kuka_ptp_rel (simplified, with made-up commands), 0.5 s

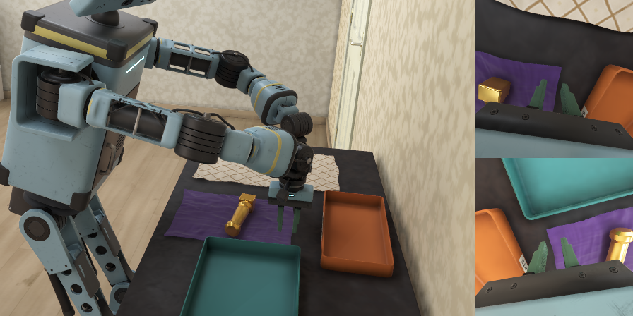R joints 98 14 -106 64 92 -70 -38, 562 -99 63, 0 1 -100, -100 3 0, 28. L joints 95 20 -102 66 87 -72 -43, 565 138 56, 0 -1 -100, 100 -2 0, 28. Torso joints 485. Base. Camera 536 -1443 827, -8 92 -39, 99 11 5

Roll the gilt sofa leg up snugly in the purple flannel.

R: PTP_REL {A1 -5.71, A2 -4.55, A3 -0.21, A4 -10.63, A5 -0.42, A6 2.80, A7 -5.28}
L: PTP_REL {A1 -4.66, A2 -2.85, A3 -0.39, A4 -7.49, A5 -1.15, A6 3.26, A7 -4.27}
SET_torso({t1 2.8})
